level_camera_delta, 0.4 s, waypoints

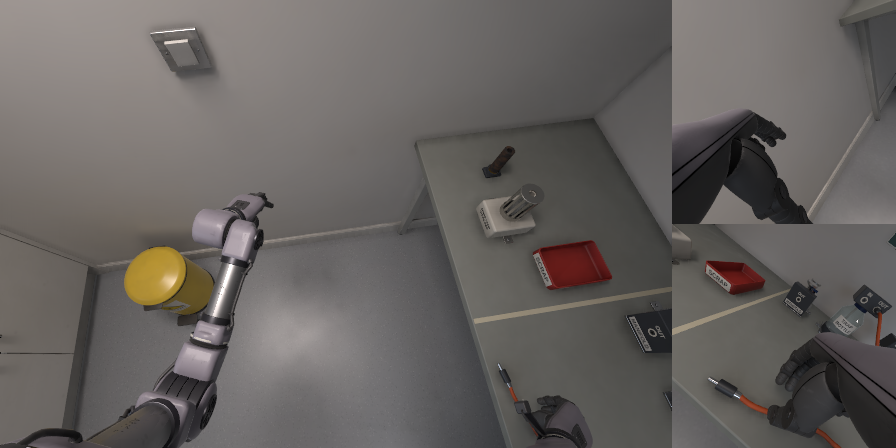R 425 759 -104, -2 100 6, 95 0 30, 26, tips 15 26 124, 22 67 125, 5 68 125, -11 40 66, -27 38 59. L -208 783 338, 0 100 0, -24 0 -97, 96, tips 15 12 123, 26 -105 124, 5 -106 125, -16 -106 122, -40 -102 103. Base. Camera 827, 0 92 39, 100 0 0

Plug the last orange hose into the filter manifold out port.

R486522537500499500501t500500500i500500500m500500500r500500500l500500500 L500500500 B500500500
